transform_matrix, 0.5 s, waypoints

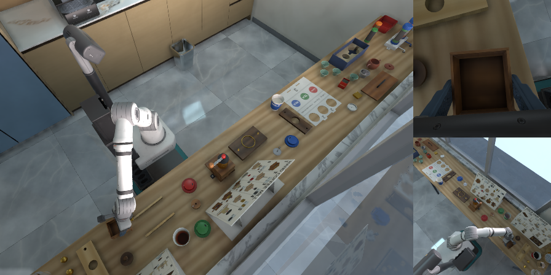R -356 -414 73, -42 6 -90, 15 99 -1, 77. Base. Camera -147 -802 1212, 32 39 -87, 78 -62 1
matrix: -0.894 0.149 -0.423 -0.356 0.138 0.989 0.057 -0.414 0.427 -0.007 -0.904 0.073; gripper: 0.077
base: 0.000 0.000 0.000

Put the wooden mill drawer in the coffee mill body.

matrix: -0.860 -0.310 -0.405 -0.153 -0.278 0.951 -0.137 -0.383 0.428 -0.005 -0.904 0.084; gripper: 0.068
